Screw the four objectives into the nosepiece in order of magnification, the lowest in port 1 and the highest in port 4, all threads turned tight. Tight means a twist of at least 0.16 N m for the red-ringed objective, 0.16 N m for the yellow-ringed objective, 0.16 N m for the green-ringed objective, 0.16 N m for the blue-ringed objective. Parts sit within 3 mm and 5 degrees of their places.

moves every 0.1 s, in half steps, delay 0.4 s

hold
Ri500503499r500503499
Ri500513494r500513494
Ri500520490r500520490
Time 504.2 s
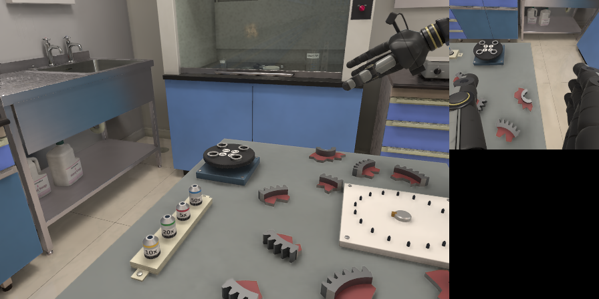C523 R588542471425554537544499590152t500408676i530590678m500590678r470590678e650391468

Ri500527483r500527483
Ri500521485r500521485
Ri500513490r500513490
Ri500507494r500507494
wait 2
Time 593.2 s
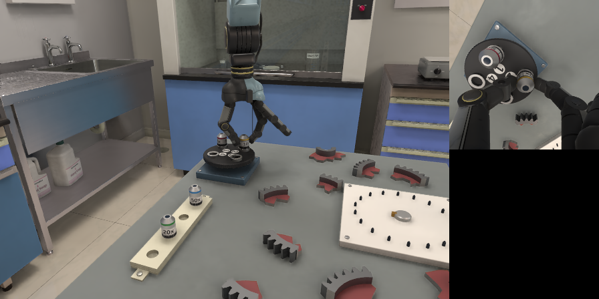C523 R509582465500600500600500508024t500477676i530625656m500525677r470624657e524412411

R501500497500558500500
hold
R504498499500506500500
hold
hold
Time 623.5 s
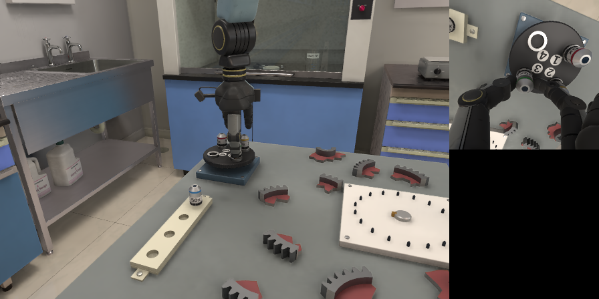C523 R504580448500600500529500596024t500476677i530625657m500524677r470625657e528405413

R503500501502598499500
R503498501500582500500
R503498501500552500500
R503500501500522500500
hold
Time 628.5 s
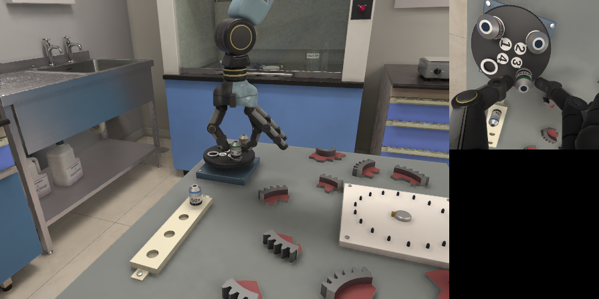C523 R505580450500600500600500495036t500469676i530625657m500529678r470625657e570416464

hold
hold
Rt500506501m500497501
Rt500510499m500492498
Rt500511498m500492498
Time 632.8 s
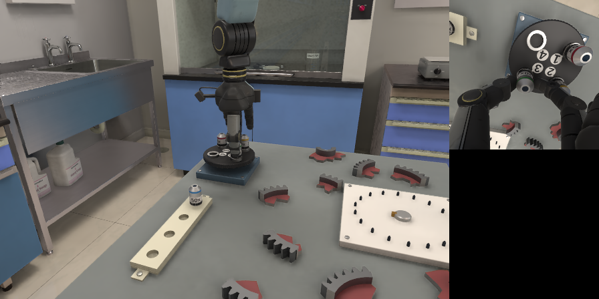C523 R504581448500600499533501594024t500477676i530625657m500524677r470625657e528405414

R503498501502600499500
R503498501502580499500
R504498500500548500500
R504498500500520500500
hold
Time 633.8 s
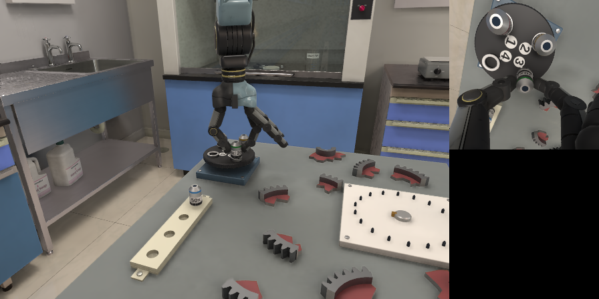C523 R504581448500600500600500500024t500477676i530625657m500524677r470625657e520409399

R502494499499480498500t500500499m500501500
R502496499499466498500m500501500
R501498497499436498500t500499500m500503500
R502498499500408500500t500497500m500504500
R503496501498394501500t500497500m500502500
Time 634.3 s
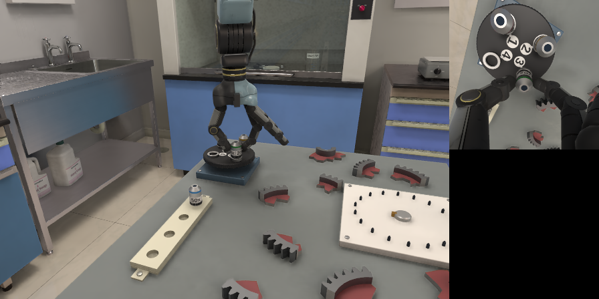C523 R504580449499600500600501508027t500474677i530625657m500525677r470625657e521408400

R500496500497392499500t500497500m500499500
R499498498497390499500t500499500
R497500499498390501500t500498500m500499500
R500500500498392501500
R501500502500394500500m500501501
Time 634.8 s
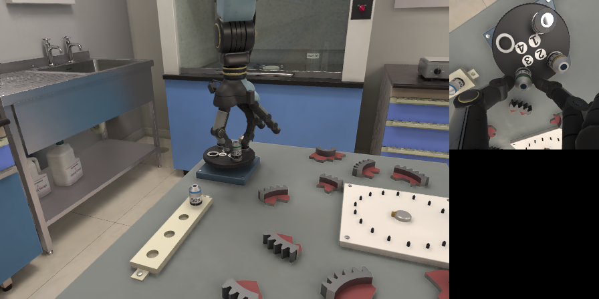C523 R504579449500600500571500570033t500471676i530625657m500528677r470625657e525405407

R500500500499392498500
R499498498497392499500t500500499
R500500500498392501500
R503500501498392501500
R502500499498392501500
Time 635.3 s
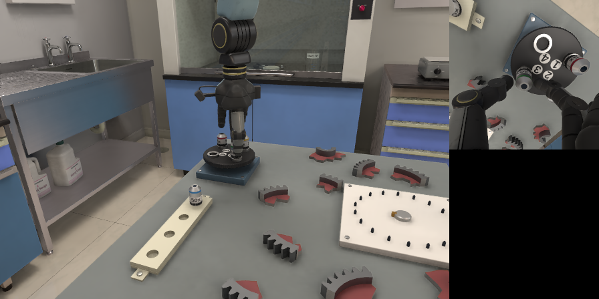C523 R504579449500600500472500596035t500469677i530625657m500528678r470625657e533402420

R499500498499394498500
R500500500500394500500
R500500500498392501500
R501500502498392501500
R501500502500392500500
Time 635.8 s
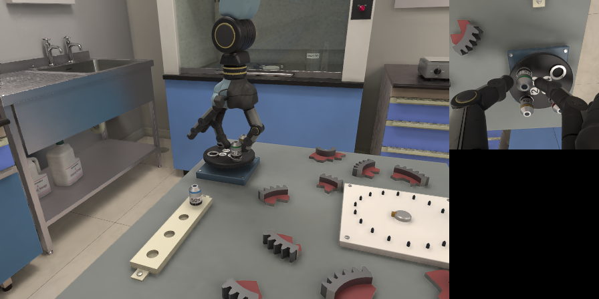C523 R504579449500600500405500530035t500470676i530625657m500528678r470625657e540402430

R500502500500392500500
R501502497499392498500
R500504500500394500500
R500504500498396501500
R499506498498408501500
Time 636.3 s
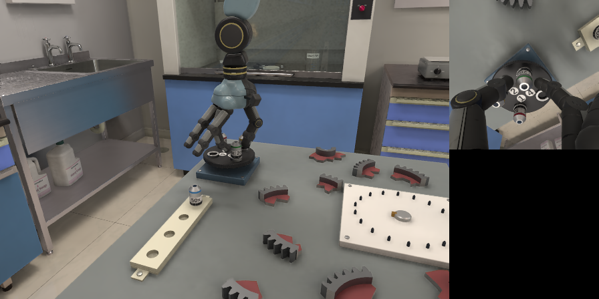C523 R504579449500600500422500438035t500469676i530625657m500528678r470625657e547403439

R500504500500426500500
R500502500500450500500
R500500500500472500500
hold
hold
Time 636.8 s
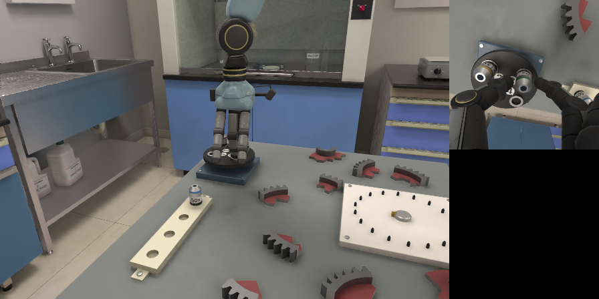C523 R505580449500600500490500400035t500469676i530625657m500528678r470625657e554406448

hold
Rt500506501m500497501
Rt500509499m500492498
Rt500509499m500492498
Rt500510498m500492497
Rm500492497
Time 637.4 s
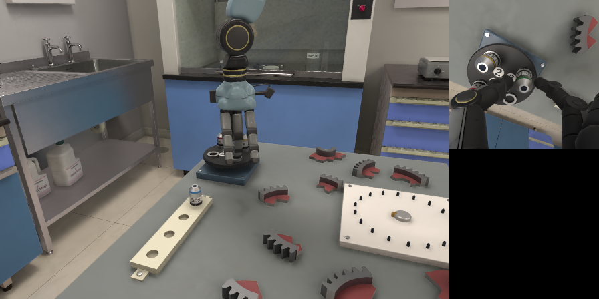C523 R505580450500600500508500400035t500469676i530625657m500528678r470625657e556408450

R501500497
Rt500508498
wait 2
R501500497500526500500
R501500497500558500500
R500500496500588500500
R500500496500606500500
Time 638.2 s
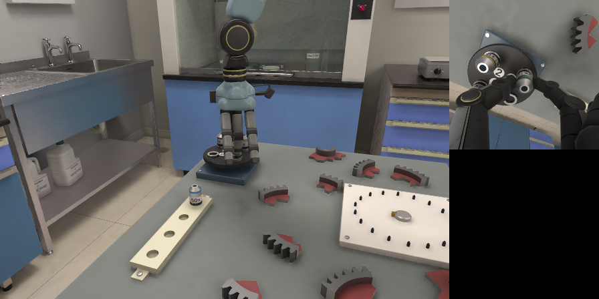C523 R505580450500600500508500400024t500476676i530625657m500523677r470625657e556407450

R500500496500616500500
R500500496500618500500
R500500496500616500500
R499500496500616500500
R499500496500618500500
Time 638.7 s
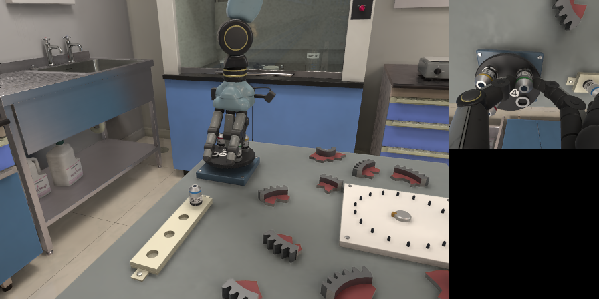C523 R505580450500600500446500416024t500476676i530625657m500523677r470625657e548405442

R499498498500618500500
R499498498502616499500
R497500499502616499500
R497498499502616499500
R497498499501616502500
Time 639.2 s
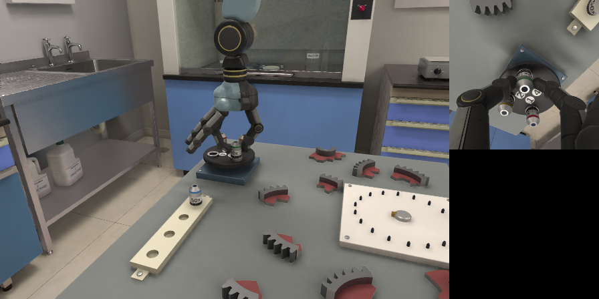C523 R505581449500600500400500504024t500476676i530625657m500524677r470625657e541403432

R497500499501616502500
R498498501502616499500
R498498501502616499500
R500500500503616501500
R500498500503616501500
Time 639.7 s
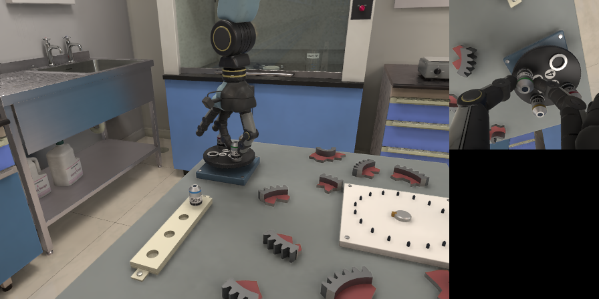C523 R504581448500600500452500588024t500477676i530625657m500524677r470625657e534403422

R501498502500614500500
R500500500502614499500
R502500499503614501500
R502498499503610501500
R502498499502606499500
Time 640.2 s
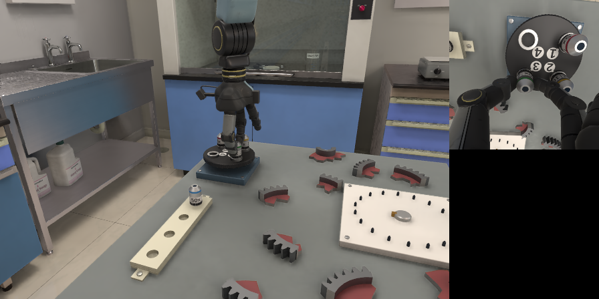C523 R504581448500600500552500585024t500477676i530625657m500525677r470625657e526405410

R502500499502602499500
R502500499503600501500
R504498499501594502500
R502500499500582500500
R502500499500556500500
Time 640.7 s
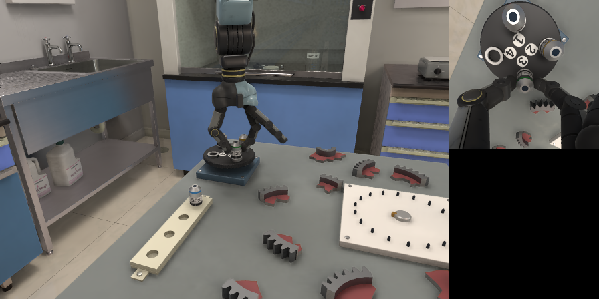C523 R504581448500600500599500512024t500477676i530625657m500524677r470625657e520409399

R501498497502526499500
hold
R502500499500500500500
hold
hold
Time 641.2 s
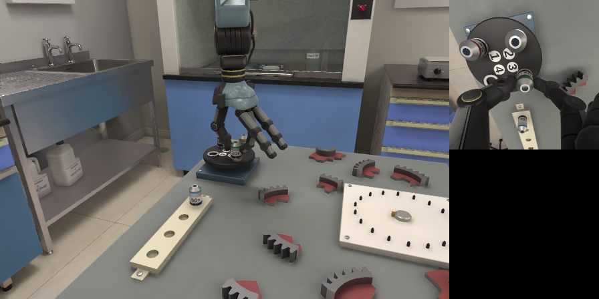C523 R503581448500600500579500439024t500477676i530625657m500524677r470625657e515414389

Rt500512496i500497503m500486496r500497503
Rt500523490i500493506m500469487r500493506
Rt500532484i500493506m500457477r500493506
Ri500492506r500492506
R503498501500512500500i500492506r500492506
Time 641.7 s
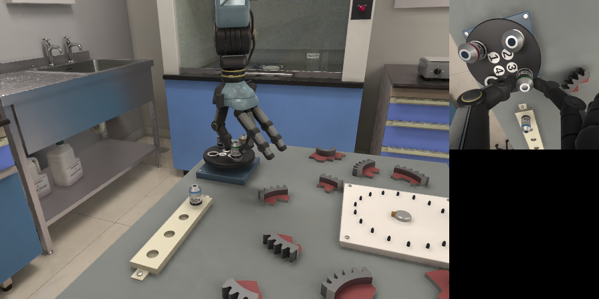C523 R503581448500600500579500438024t500476676i530625657m500524677r470625657e515414389

R504498500500534500500i500492506r500492506
R504498500500550500500i500492505r500492505
R504498500502556499500i500492505r500492505
R504498500503544501500i500492505r500493504
R506498500501524502500i500492504r500492504
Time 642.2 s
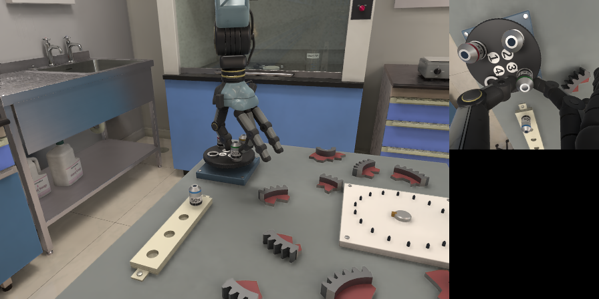C523 R503581448500600500575500434022t500478676i530613666m500523677r470613666e515415388

R506498500500508500500
Ri500496502r500494503
Ri500495502r500494503
hold
R506498500500508500500
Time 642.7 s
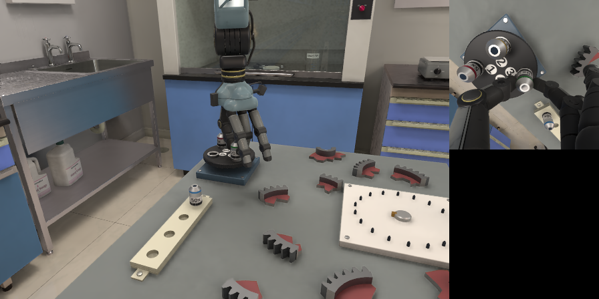C523 R503581448499600500549500413022t500477676i530601674m500522677r470601673e514417385

R506498500500520500500
R507498502500522500500
R509498501
hold
hold
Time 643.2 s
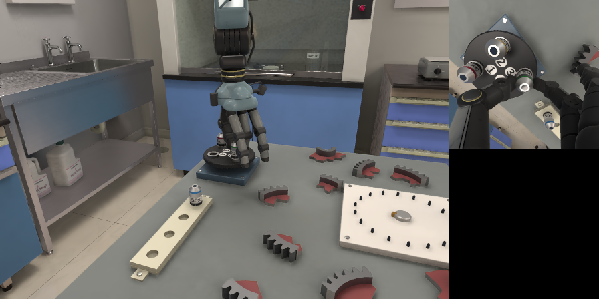C523 R503581448500600500546500411021t500478676i530595676m500522677r470595676e513417384

R511498502502520499500
R511498502502536499500
R513498501502530499500
R511498500500514500500
hold
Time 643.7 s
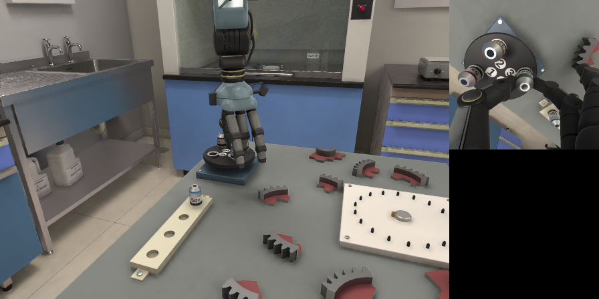C523 R503581448500600500540500408021t500478676i530595676m500522677r470595677e513417384

hold
R511494500t500516494m500477491
R511488500t500499500m500499500
R508474499500498500500m500501500
R504458499500488500500
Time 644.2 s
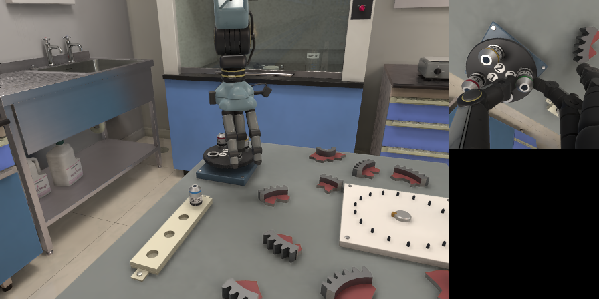C523 R503581448499600500525500403021t500478676i530595676m500522677r470595677e513418383

R495438493500474500500t500501499
R489430487499456498500t500498500i500505497m500502500r500505497
R484440480499432498500t500493500i500516491m500507501r500517491
R479462474499412498500t500492500i500517491m500508501r500517491
R478482472499402498500i500520487m500505501r500516490
R478490470499400498500i500515489r500512491e516472507
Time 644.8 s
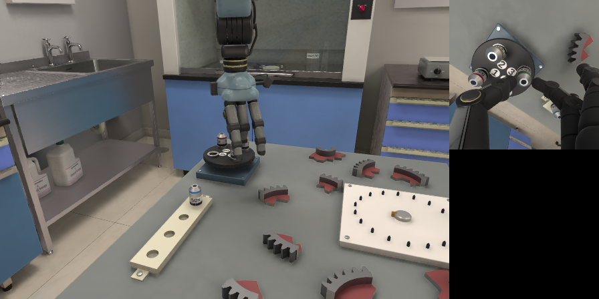C523 R504571448499600500537500407024t500476676i530595676m500523677r470595676e516408380

R479494467497400499500i500510492r500511491e514474509
R481496467497400499500i500506495r500508493
R479498467499400498500
R478500470500400500500
R477500468498398501500r500501499
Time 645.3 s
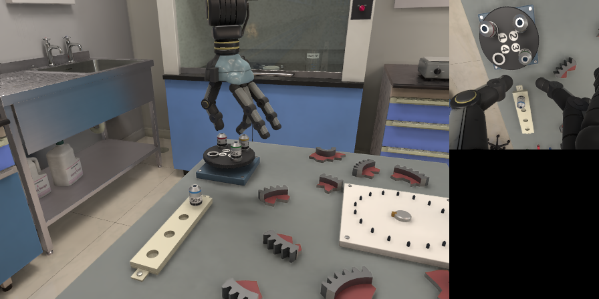C523 R499564442500600500589500454039t500468676i530618662m500530678r470616664e520399380

R479500467497400499500
R479500467497400499500
R479500467499400498500
R477500468500400500500
R479500467498400501500
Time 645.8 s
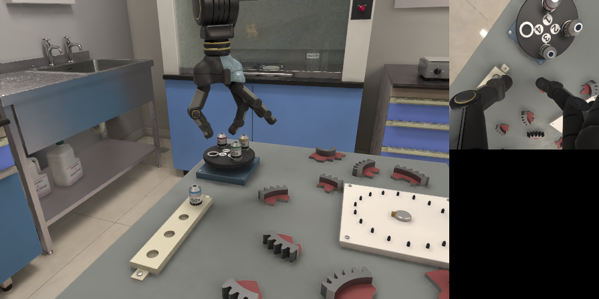C523 R493563432500600500586500550040t500468676i530624657m500531678r470624657e524393386

R480500469497400499500
R480502469497400499500
R479504467498400501500
R481506467498400501500
R482510470500402500500
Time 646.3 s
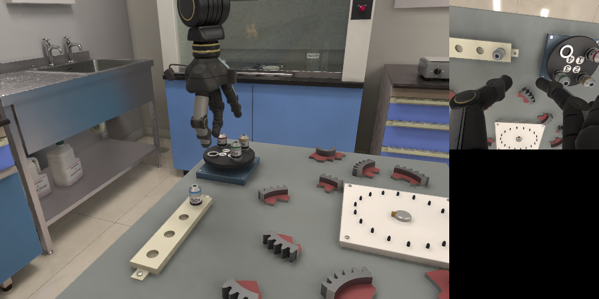C523 R488563424500600500514500599040t500468676i530624657m500531678r470624657e527391391

R483516472499402498500
R483522472499400498500
R484526476497400499500
R488534479498406501500
R490542485498416501500
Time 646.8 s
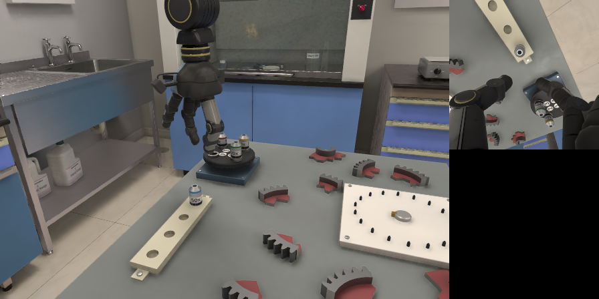C523 R483565416500600500431500572040t500468676i530624657m500531678r470624657e528392397

R493546488498432501500
R496542495500450500500
R499530498500470500500
R500518500500484500500
R500508500
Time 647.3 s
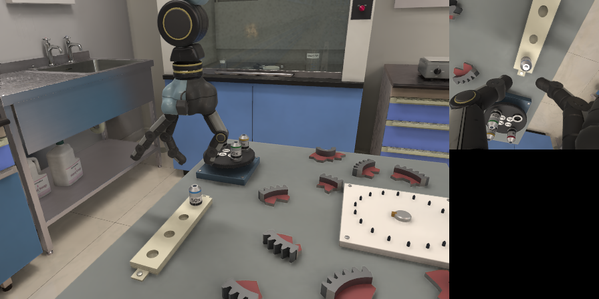C523 R480573411500600500400500497040t500468676i530624657m500531678r470624657e526400404

R502504499501498502500
R502500499
hold
hold
hold
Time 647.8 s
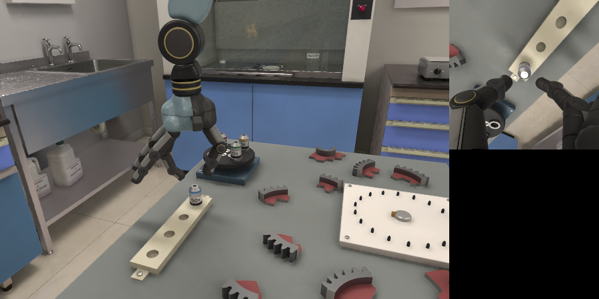C523 R479579411500600500403500477040t500468676i530624657m500531678r470624657e525404406

R498512501
R498524501
R497538503
R497546503
R499542503
R500532500
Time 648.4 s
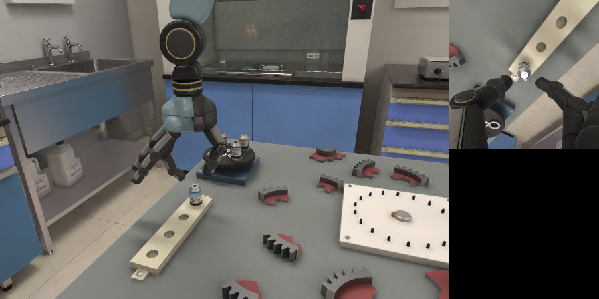C523 R479581410500600500403500477040t500468676i530624657m500531678r470624657e524406406

R502522499
R502516499
R500508500
hold
R500500500
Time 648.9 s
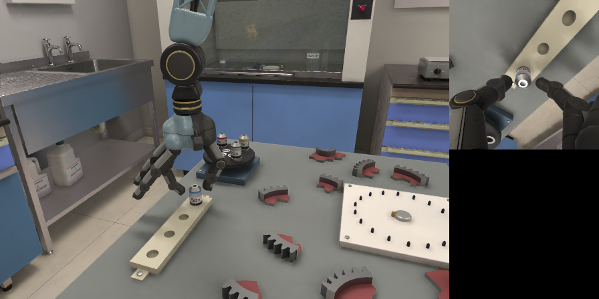C523 R479590411500600500403500477040t500468676i530624657m500531678r470624657e521414406

hold
Rt500502500m500498500
Rt500505500m500494500
Rt500508500m500491500
Rt500511500m500490500
Rt500507498i500498502m500489497r500498502
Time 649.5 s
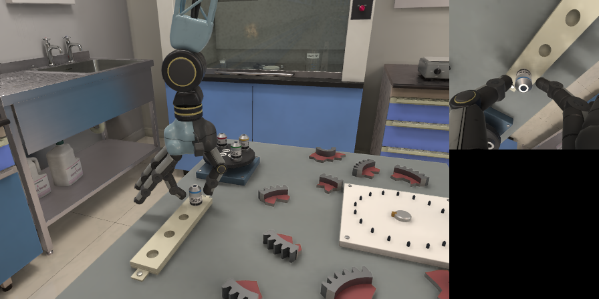C523 R479592411500600500403500477039t500468676i530624657m500530678r470624657e520415406

Rt500517494i500494505m500474489r500494505
R500498500t500526488i500493506m500460478r500493506
R500490500t500526488i500492506m500460478r500492506
R500478500t500528488i500492506m500458478r500492506
R501458502t500528487i500492506m500457476r500492506
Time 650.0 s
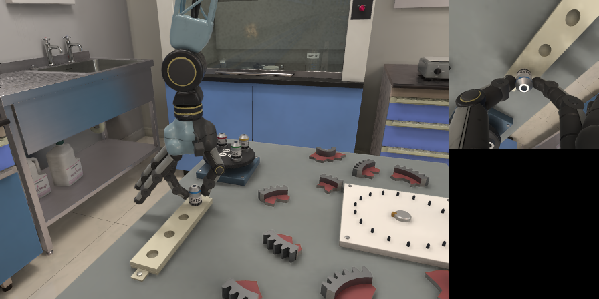C523 R479592411500600500403500477023t500476676i530622659m500522678r470622659e520415406

R501438504t500529487i500492505m500456476r500492505
R503412507499492498500i500492505r500492505
R503396514499482498500i500492505r500492505
R506402528497456499500t500528487i500492505m500457476r500492505
R509424541497432499500i500492504r500492504
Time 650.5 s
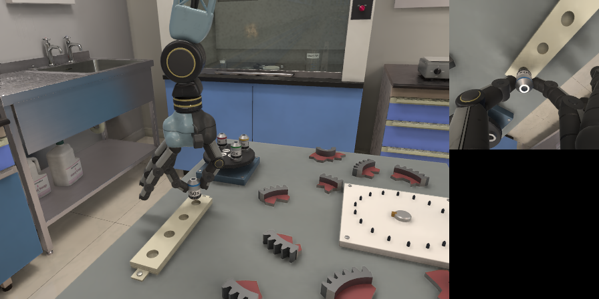C523 R479584411500600500403500477021t500477675i530610668m500521677r470610668e523408406

R511452551499418498500
R509474552500416500500
R510490548500414500500i500497501r500497501
R510494548500414500500
R510498550499414498500
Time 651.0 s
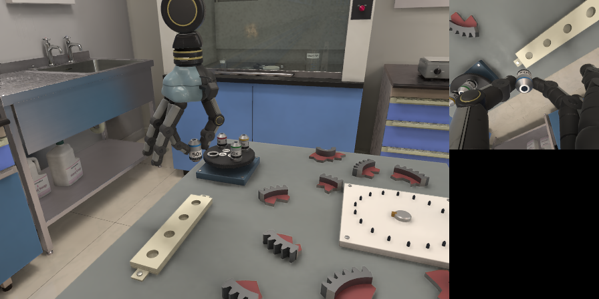C523 R481563419500600500422500437021t500477675i530598675m500521677r470598675e537393417

R510500550497416499500
R512500547498416501500
R512498547499416503500
R512498547500416500500
R510500548500416500500
